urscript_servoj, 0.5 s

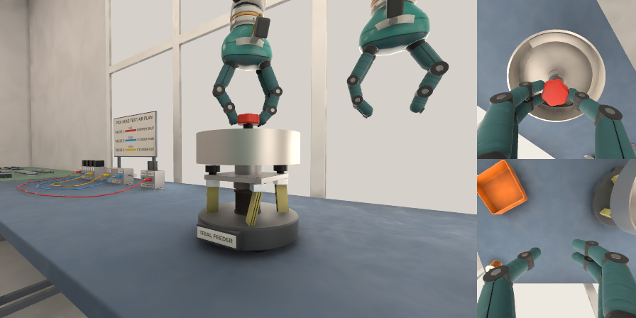R joints 134 64 -84 80 112 -101 -19, 552 -197 222, 0 0 -100, 41 91 0, 48, tips 0 -33 145, 12 32 146, -12 32 146. L joints 154 36 -122 64 -38 83 151, 567 33 211, 1 0 -100, -31 95 0, 32, tips 0 24 145, 12 -25 146, -12 -25 147. Torso joints 395. Base. Camera 187 9 142, 99 10 -2, 10 -99 0
servoj([2.3405, 1.1248, -1.4747, 1.4041, 1.9633, -1.7590, -0.3332]) # right
rq_move(158) # right
set_thumb([0.000, -0.033, 0.145]) # right
set_index([0.012, 0.032, 0.146]) # right
set_middle([-0.012, 0.032, 0.146]) # right
servoj([2.6935, 0.6204, -2.1209, 1.1192, -0.6648, 1.4429, 2.6427]) # left
rq_move(191) # left
set_thumb([0.000, 0.024, 0.145]) # left
set_index([0.012, -0.025, 0.146]) # left
set_middle([-0.012, -0.025, 0.147]) # left
set_torso([0.395])
set_base([0.000, 0.000, 0.0000])

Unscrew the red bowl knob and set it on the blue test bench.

servoj([2.3749, 0.9462, -1.4945, 1.3346, 1.9906, -1.7211, -0.2282]) # right
servoj([2.7210, 0.7054, -2.0125, 1.0244, -0.7321, 1.6415, 2.0995]) # left
rq_move(221) # left
set_thumb([0.000, 0.011, 0.141]) # left
set_index([0.012, -0.016, 0.143]) # left
set_middle([-0.012, -0.014, 0.144]) # left
